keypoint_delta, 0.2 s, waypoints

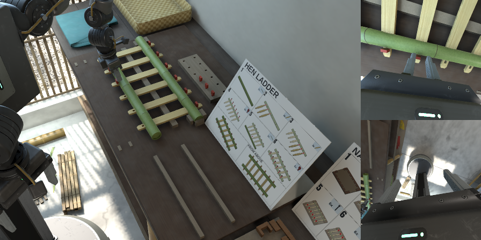R -296 669 388, 0 100 0, -48 0 -88, 110. L -253 1014 1170, 16 98 9, 47 0 -88, 26. Base. Camera 1092, 0 74 67, 100 0 0

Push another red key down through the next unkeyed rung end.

R501500500 L546496502500500500500500500
